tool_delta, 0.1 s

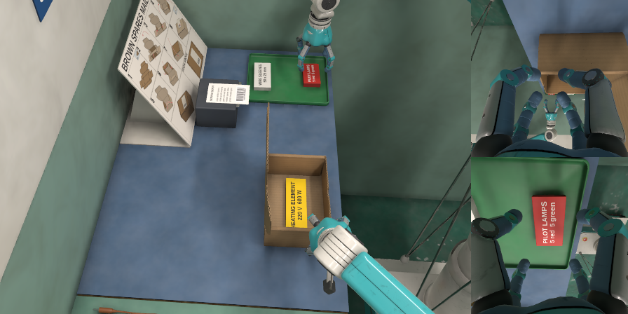R 228 969 1174, -1 100 0, 68 0 -73, 88, tips 0 -51 123, 51 0 123, 0 51 123, -51 0 123. L 190 936 570, 6 77 64, -75 46 -48, 34, tips 0 24 123, 24 0 123, 0 -23 123, -23 0 123. Base. Camera 1821, 0 77 64, 100 0 0

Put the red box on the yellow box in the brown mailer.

R499499529500500500501t500500500i500500500m500500500r500500500 L500500500t500500500i500500500m500500500r500500500 B500500500
